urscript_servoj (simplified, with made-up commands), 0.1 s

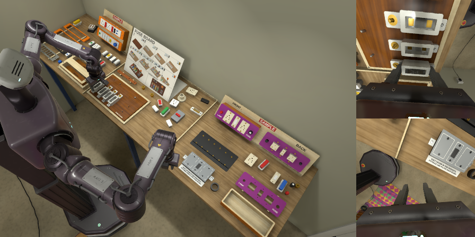R joints 108 69 -120 110 -75 2 85, 423 -337 133, 0 1 -100, 71 -71 0, 37. L joints 100 68 -129 111 -73 -15 -123, 361 395 54, -6 25 -97, -97 -24 0, 67. Torso joints 811. Base. Camera 215 -730 1270, 30 44 -85, 83 -56 0
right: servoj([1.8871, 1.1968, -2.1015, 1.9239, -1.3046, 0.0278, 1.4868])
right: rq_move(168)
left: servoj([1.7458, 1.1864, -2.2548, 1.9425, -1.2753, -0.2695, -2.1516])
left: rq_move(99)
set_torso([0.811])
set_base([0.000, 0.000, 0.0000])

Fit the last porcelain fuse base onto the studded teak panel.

right: servoj([1.8887, 1.1975, -2.1008, 1.9255, -1.3070, 0.0284, 1.4872])
left: servoj([1.7394, 1.1798, -2.2632, 1.9327, -1.2605, -0.2704, -2.1562])
left: rq_move(122)
set_base([0.000, 0.000, -0.0003])
